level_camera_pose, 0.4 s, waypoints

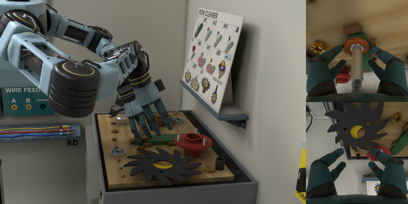R 35 386 1026, 42 91 8, -20 0 98, 56, tips 18 -36 131, 19 36 131, -19 36 131, -19 -36 131. L -8 509 1254, 42 90 -5, 10 0 99, 64, tips 18 39 131, 19 -41 131, -19 -35 131, -19 36 131. Base. Camera 563, 1 30 95, 100 -4 0
R509597507542591508480500598056t500500500i500500500m500500500r500500500 L498627563542590495510500599064t500500500i500500500m500500500r500500500 B500500500

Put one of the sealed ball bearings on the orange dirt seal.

R507598509541591509477500597057 L498624564542590495510500599062i500502500m500496500r500504500
